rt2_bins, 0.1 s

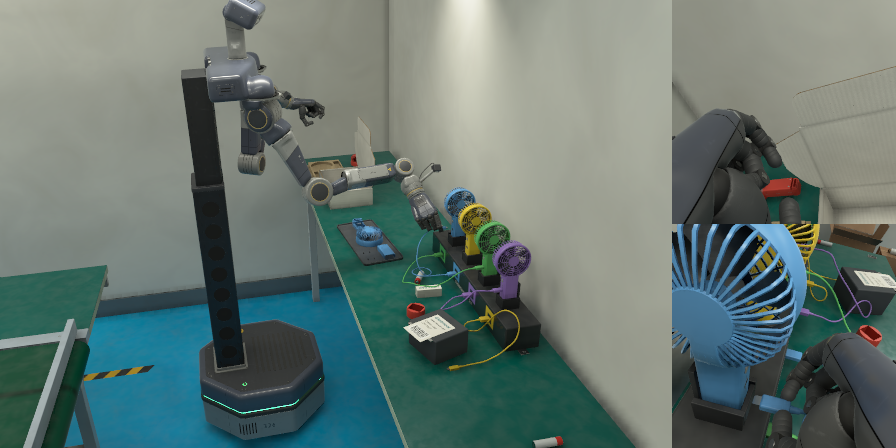R 614 -403 122, 42 -11 -90, -13 -99 7, 2, tips 17 35 106, 19 58 108, 6 45 63, -10 43 56, -22 41 51. L 351 349 305, 44 -16 -88, -87 -34 -36, 17, tips 17 -25 106, 17 -70 108, 6 -44 74, -10 -41 66, -21 -39 60. Base. Camera -84 -2174 1051, 17 89 -43, 98 -21 -4

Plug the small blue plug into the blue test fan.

0 129 125 128 128 129 128 255 128 128 128 128 128 128 128 128 128 128 128 128 128 128 128 128 128 128 128 128 128 210 128 128 128 128 128 128 128 128 128 128 128 128 128 128 128 128 128 128
